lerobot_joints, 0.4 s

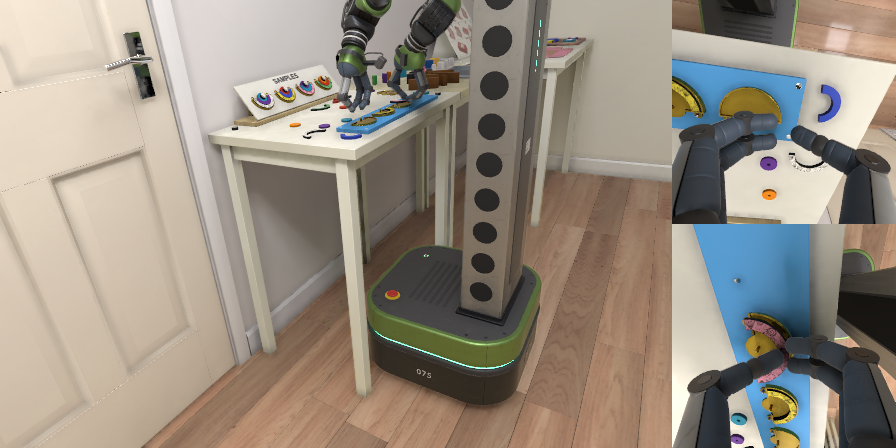R joints -89 -25 94 -47 -75 -75, 173 -45 828, 9 -1 -100, -100 1 -9, 2, tips 0 -9 129, 12 10 131, -12 10 131. L joints -36 -32 104 -31 -97 -49, 196 208 852, 1 0 -100, -3 100 0, 12, tips 0 15 129, 12 -15 130, -12 -14 130. Torso joints 817. Base. Camera -400 1168 1087, 53 -73 -44, -83 -55 -9
{"right_j1.pos": -89.3, "right_j2.pos": -25.4, "right_j3.pos": 94.0, "right_j4.pos": -47.3, "right_j5.pos": -75.2, "right_j6.pos": -74.6, "right_grip.pos": 1, "right_thumb_x.pos": 0.0, "right_thumb_y.pos": -8.8, "right_thumb_z.pos": 129.1, "right_index_x.pos": 11.5, "right_index_y.pos": 9.8, "right_index_z.pos": 131.1, "right_middle_x.pos": -11.5, "right_middle_y.pos": 9.8, "right_middle_z.pos": 131.1, "left_j1.pos": -35.7, "left_j2.pos": -32.5, "left_j3.pos": 103.6, "left_j4.pos": -31.1, "left_j5.pos": -96.6, "left_j6.pos": -48.7, "left_grip.pos": 10, "left_thumb_x.pos": 0.0, "left_thumb_y.pos": 15.3, "left_thumb_z.pos": 129.4, "left_index_x.pos": 11.5, "left_index_y.pos": -14.6, "left_index_z.pos": 130.4, "left_middle_x.pos": -11.5, "left_middle_y.pos": -13.9, "left_middle_z.pos": 130.3, "t1.pos": 816.8, "forward.pos": 0.0, "left.pos": 0.0, "turn_left.pos": 0.0}

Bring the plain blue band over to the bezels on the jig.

{"right_j1.pos": -89.2, "right_j2.pos": -25.4, "right_j3.pos": 94.0, "right_j4.pos": -47.3, "right_j5.pos": -75.2, "right_j6.pos": -74.6, "right_grip.pos": 0, "right_thumb_x.pos": 0.0, "right_thumb_y.pos": 1.1, "right_thumb_z.pos": 122.9, "right_index_x.pos": 11.5, "right_index_y.pos": 1.8, "right_index_z.pos": 126.2, "right_middle_x.pos": -11.5, "right_middle_y.pos": 0.9, "right_middle_z.pos": 126.1, "left_j1.pos": 3.8, "left_j2.pos": -27.1, "left_j3.pos": 100.9, "left_j4.pos": -22.1, "left_j5.pos": -106.2, "left_j6.pos": -33.6, "left_grip.pos": 10, "left_thumb_x.pos": 0.0, "left_thumb_y.pos": 14.8, "left_thumb_z.pos": 129.3, "left_index_x.pos": 11.5, "left_index_y.pos": -14.7, "left_index_z.pos": 130.3, "left_middle_x.pos": -11.5, "left_middle_y.pos": -14.0, "left_middle_z.pos": 130.2, "t1.pos": 816.8, "forward.pos": -0.1, "left.pos": 0.0, "turn_left.pos": 0.0}
